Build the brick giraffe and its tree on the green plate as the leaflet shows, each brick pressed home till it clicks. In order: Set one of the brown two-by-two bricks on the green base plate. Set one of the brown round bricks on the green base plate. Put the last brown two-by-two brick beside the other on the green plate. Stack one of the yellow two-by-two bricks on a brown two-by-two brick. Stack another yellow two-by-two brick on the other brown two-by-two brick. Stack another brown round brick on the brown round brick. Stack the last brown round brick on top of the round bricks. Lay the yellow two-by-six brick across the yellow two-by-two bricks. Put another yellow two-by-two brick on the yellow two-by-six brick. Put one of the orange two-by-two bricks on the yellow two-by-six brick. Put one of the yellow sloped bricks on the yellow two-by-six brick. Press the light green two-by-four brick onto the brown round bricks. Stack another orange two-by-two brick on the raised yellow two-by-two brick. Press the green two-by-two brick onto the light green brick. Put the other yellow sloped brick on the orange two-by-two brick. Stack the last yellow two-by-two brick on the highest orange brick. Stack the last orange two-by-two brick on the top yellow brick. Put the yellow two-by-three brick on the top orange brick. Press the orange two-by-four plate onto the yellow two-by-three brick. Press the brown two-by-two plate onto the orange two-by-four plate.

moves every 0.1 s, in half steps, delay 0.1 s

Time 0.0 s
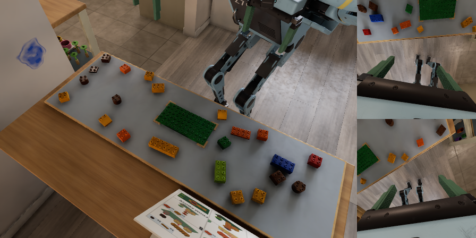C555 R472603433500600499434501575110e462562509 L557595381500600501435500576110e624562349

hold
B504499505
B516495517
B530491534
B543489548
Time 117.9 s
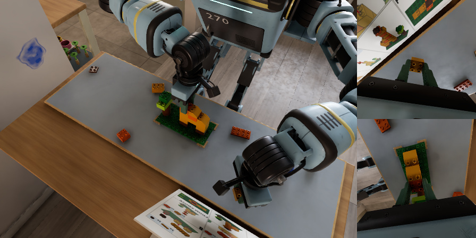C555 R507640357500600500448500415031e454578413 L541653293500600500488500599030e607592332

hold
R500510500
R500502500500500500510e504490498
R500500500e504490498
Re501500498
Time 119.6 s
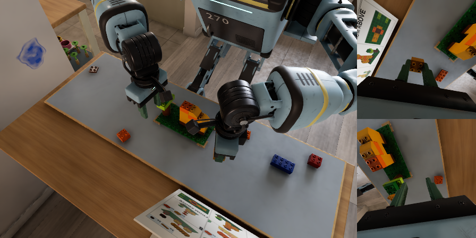C555 R477635349500600500438501422049e446576419 L527640320500600500518500598030e604585333

R410544479499508502500 L456462580500520500500
R422552481500510500500 L456464583500520500500
R444554486500510500500 L455466585500518500500
R468550491499508502500 L454470582502518501500e448480511
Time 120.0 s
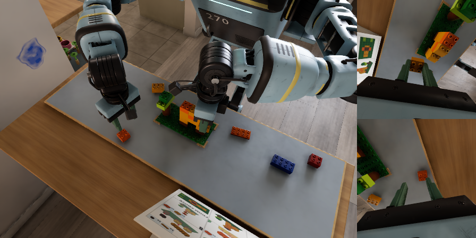C555 R458645344501600501432501427049e444584420 L517632338500600499533500594030e595581334

R485540496499506502500e501516498 L458476577503520500500e449478514
R496528499499504502500e501508498 L463484571501520498500
R498514499 L469496558500518500500
R500506500500502500500 L477510543500518500500
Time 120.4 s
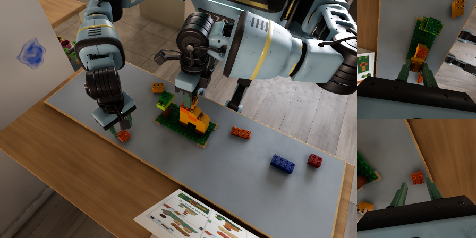C555 R455653344500600500429500429049e444588419 L508627355501600500546500589030e584576337

L488520524500512500500
L496520507502506501500
L500512500
hold
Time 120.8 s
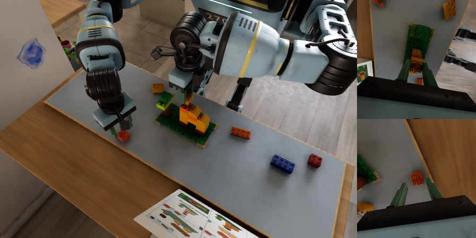C555 R455653343500600500429500430049e444589419 L506631359500600500553499585030e580578338

hold
hold
hold
L500500500
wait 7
R500508494 L506510500498500509500
R498516490 L510518498496500517500
R501524493 L510518495496500517500
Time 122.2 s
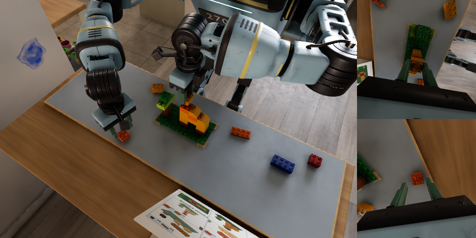C555 R454654343500600500429500430049e445589419 L506632359497600500553502585030e581579337

R500526497 L505512497496500515500
R500524500 L500510500498500509500
R499516502500500500460 L497508500
R500508500500500500460 L496504499
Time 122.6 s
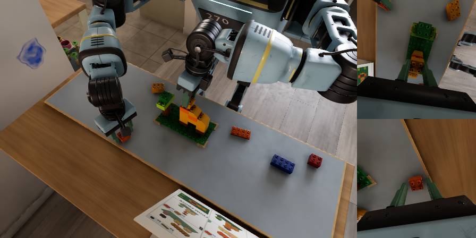C555 R455659342500600500429500430049e446592418 L507635358487599497553510584030e588582335

R498504499500500500460 L493504499
R500502500500500500469 L494506498501500493500
L496508499503500487500
L497516500504500483500
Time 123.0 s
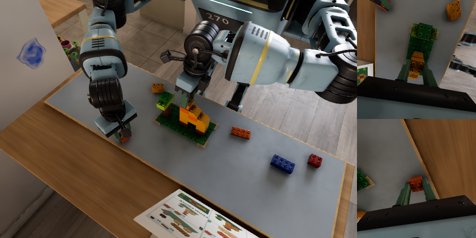C555 R455660342500600500429500430031e446593418 L506635358489599497553508585030e586582335

L500526500503500484500
L500524500503500490500
R498500499
R500488497
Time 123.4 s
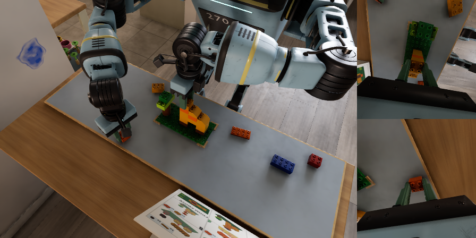C555 R454660342500600500429500430031e446593418 L506636358500600500553500585030e580582337

R500474497
R498462499 L500522500500500500500
R498458499
R498472499
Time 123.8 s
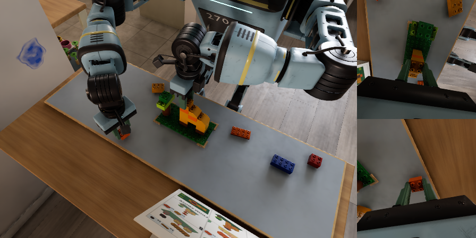C555 R455655342500600500429500430031e446591418 L506636358500600500553500585030e580582337

hold
hold
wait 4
R497502497
hold
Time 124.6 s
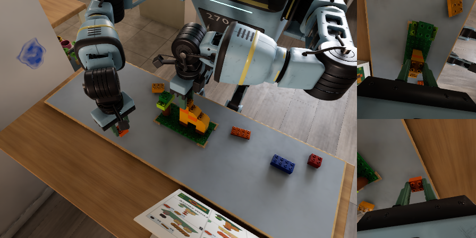C555 R454651342500600500429500430031e445589418 L506636358500600500553500585030e580582337

hold
hold
L500512500
L500502500500500500510
L500500500
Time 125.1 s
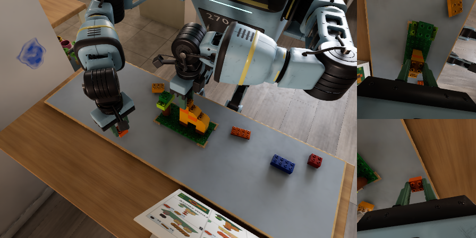C555 R454652342500600500429500430031e445589418 L506636358500600500553500585031e580582337

R500500500
Re501492498
R503498500500498500500 L500498500
R512490502500496500500 L500484500500502500500e502486501
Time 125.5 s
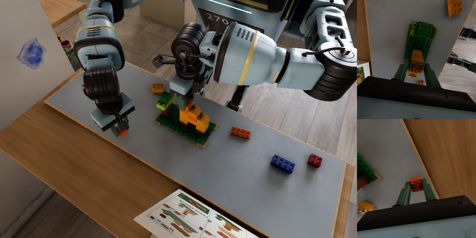C555 R454651342500600500429500430031e446588418 L506636358500600500553500585040e580582337

R522478505500494500500 L506470500500506500540e507476501
R536466510500492500500 L524462494500518500500
R551460514500492500500 L544458488500530500500
R567452517500492500500 L569464480500540500500
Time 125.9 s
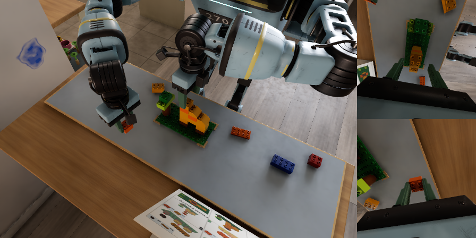C555 R461646344500600500433500426031e445585419 L510630357500600500561500579069e582578337

R577444521500492500500 L589474476500548500500
R584442521501492498500 L599486473500554500500
R588444522501492498500e519460493 L603496472500558500500e606506493
R588446522500492500500 L601510470501560498500
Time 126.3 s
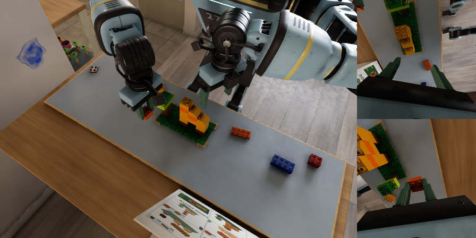C555 R478634348500600500437500422031e446578419 L530625352499600500586501550080e601578333

R590448524500490500500 L601522470500562497500
R588454522501490498500 L593538474498562499500
R584462521501492498500 L578550479498560499500
R571480518500492500500 L553554484500554497500e559522513
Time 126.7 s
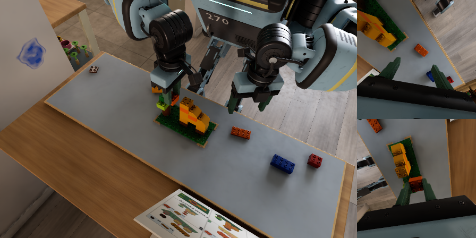C555 R498623354500600500443500418031e451570417 L551631346499600500600501506080e625583335

R554500514500492500500 L532554490501550498500
R530516507 L515544494500542500500
R512522502501498498500 L505532497500532500500
R502514501 L501516498498518499500
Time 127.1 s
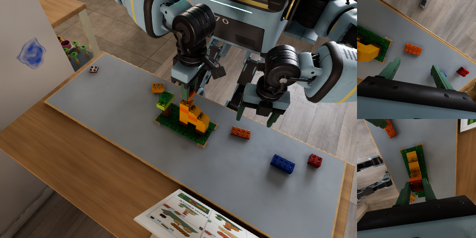C555 R508623356500600500446500416031e456569414 L557641345500600500596500471080e634589337

hold
R500500500
hold
hold
hold
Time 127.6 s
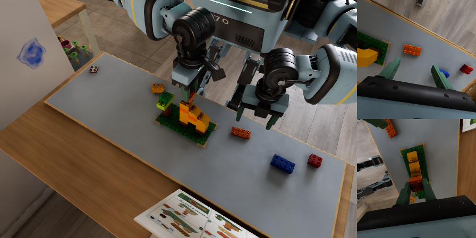C555 R508624356500600500447500415031e456570414 L557643344500600500594500466080e634589337

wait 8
R496510505490500499500e485494511
R494520508483500496500
R494518508483500496500
R498512506487500497500
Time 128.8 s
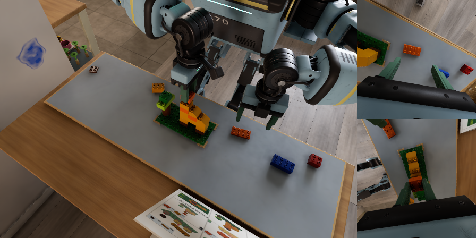C555 R507627357501600493447495415031e452570416 L557643344500600500594500466080e634590337

R502508501491500498500
R501508498
R501506496
R501504493503500500500
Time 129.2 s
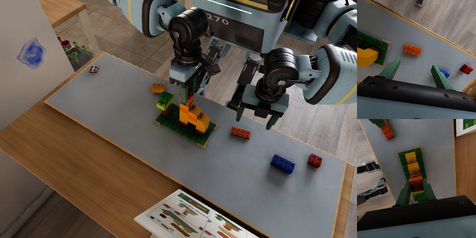C555 R507629358503599486447490416031e449571418 L557642344500600500594500466080e634590337

R501506493509500502500
R501508496513500503500
R501516498516498503500
R501526498516500503500
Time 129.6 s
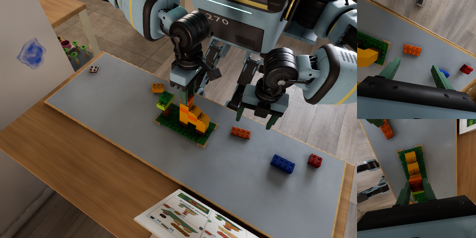C555 R507629357502600492447495415031e452572416 L557642345500600500594500466080e634590337

R500524500510500503500
hold
R500522500 L498502499
hold
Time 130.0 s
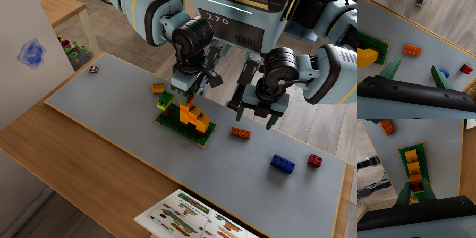C555 R507630357500600500447500415031e455573414 L557642345500600500594500466080e634590337

R500520500
R500512500
R500502500500500500510
R500500500
hold
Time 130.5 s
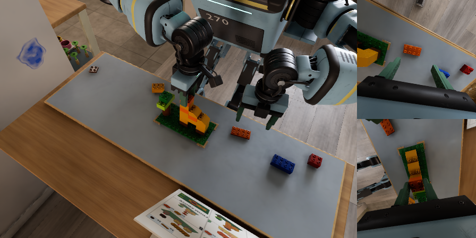C555 R507630357500600500447500415040e455573414 L557643344500600500594500466080e634590337

hold
R500496500
R499484502500498500500 L500500500
R498472506500494500508
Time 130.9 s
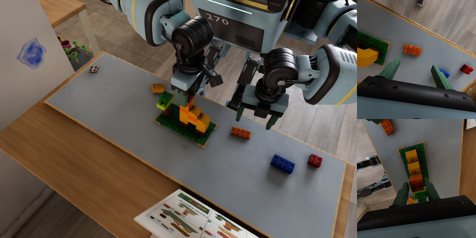C555 R507629357500600500447500415041e455573414 L557643344500600500594500466080e634590337

R486468522500488500500e480478520
R474472543500482500500e464476533
R460488566500478500500
R450506581501478498500
